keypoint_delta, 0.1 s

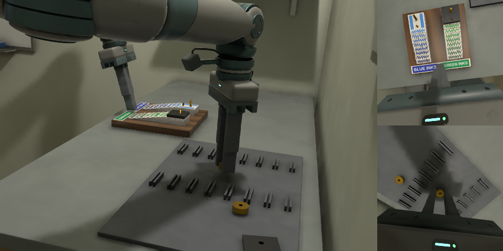R 88 301 731, 0 100 1, -26 -1 97, 24. L -142 303 1119, 28 96 -7, -26 0 -97, 0. Base. Camera 338, 2 30 95, 100 -6 0

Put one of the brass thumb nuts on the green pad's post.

R497455513493501524506501477 L500502500500500500500500500 B500500500
